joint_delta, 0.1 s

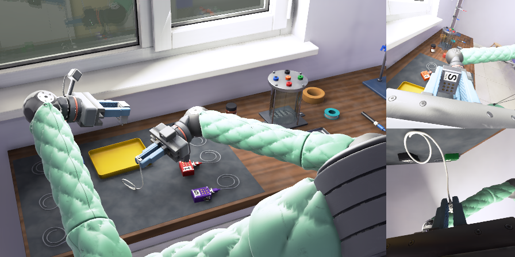R joints 49 -15 -45 37 -73 77 -103, 790 402 127, -43 89 -15, -88 -45 -12, 10. L joints 29 30 4 77 97 -93 114, 860 434 258, 22 -93 -30, -96 -26 9, 34. Torso joints 796. Camera -219 558 951, 78 -23 -58, -28 -96 0

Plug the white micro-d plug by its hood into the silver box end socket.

R479491545488547494499490 L478494503537500511516466
